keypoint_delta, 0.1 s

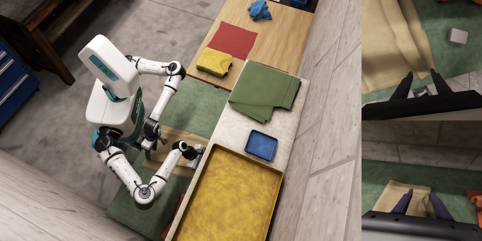R 174 1233 306, 73 63 -26, -39 8 -92, 60. L -178 1238 395, -11 97 -23, -42 -25 -87, 60. Base. Camera 1298, -1 90 44, 100 1 0

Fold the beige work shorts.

R493492506513500535481504462 L516482529509503499498500505 B500500500
